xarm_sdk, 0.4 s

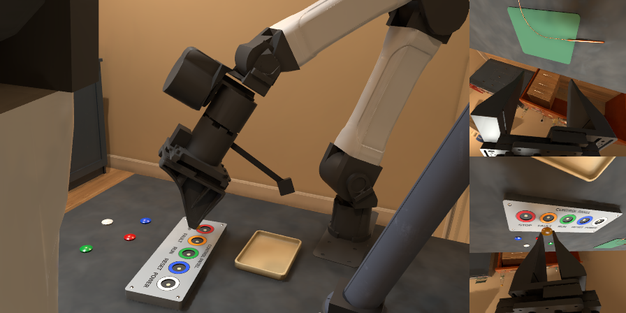R 259 -135 848, 40 33 -86, -60 80 2, 17. L 344 343 911, 41 -35 -84, 18 94 -30, 75. Camera -31 337 1150, 41 -85 -34, -89 -45 4
right.set_servo_cartesian([259.4, -135.1, 848.0, 178.8, 31.1, -143.5])
right.set_gripper_position(194)
left.set_servo_cartesian([344.4, 343.1, 911.4, -160.7, 26.9, 178.0])
left.set_gripper_position(850)

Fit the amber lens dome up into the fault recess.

right.set_servo_cartesian([255.4, -133.4, 841.0, 179.4, 32.6, -140.9])
right.set_gripper_position(175)
